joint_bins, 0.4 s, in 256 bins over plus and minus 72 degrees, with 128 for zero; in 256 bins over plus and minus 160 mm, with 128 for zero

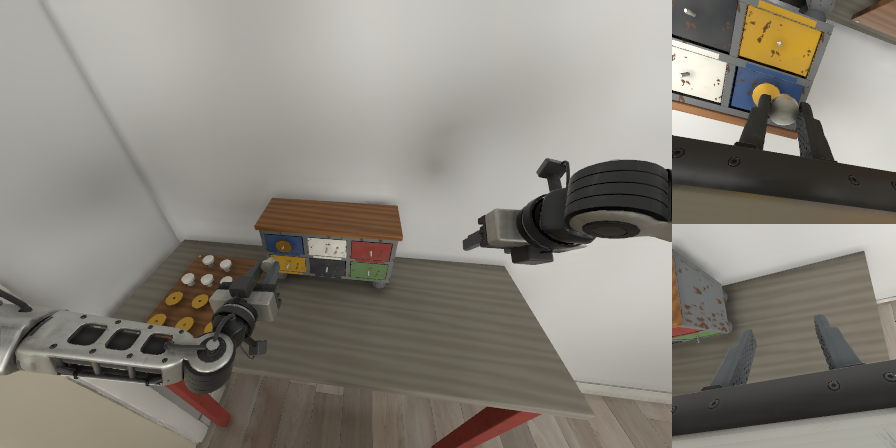R joints 120 57 -122 125 66 -62 -107, 472 -216 236, 56 2 -83, 5 -100 0, 62. L joints 50 60 -102 130 -41 -80 113, 434 217 139, 98 3 -17, -5 100 -7, 28. Torso joints 481. Base. Camera 125 14 527, 78 12 -62, 16 -99 0

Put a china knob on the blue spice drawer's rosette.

128 128 128 128 128 128 128 145 124 118 132 116 115 124 145 49 128 128 128 128
